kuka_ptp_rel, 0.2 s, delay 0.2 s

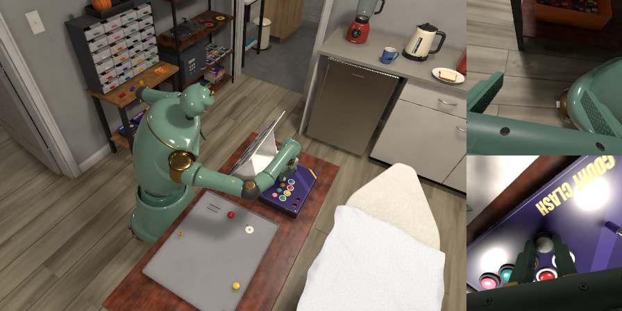R joints 111 27 -76 78 -141 126 62, 662 -163 787, 0 0 -100, 84 54 0, 25. L joints -63 28 31 129 109 -38 -78, 209 352 558, 49 -42 -77, -65 -76 0, 110. Torso joints 82. Base. Camera 315 -1135 1930, 6 70 -71, 100 -6 3

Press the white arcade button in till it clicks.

R: PTP_REL {A1 0.95, A2 0.10, A3 -0.17, A4 0.02, A5 0.32, A6 0.73, A7 -0.38}
R: GRIP(37.7)
L: PTP_REL {A1 0.00, A2 -0.02, A3 0.01, A4 -0.01, A5 0.04, A6 -0.02, A7 -0.05}
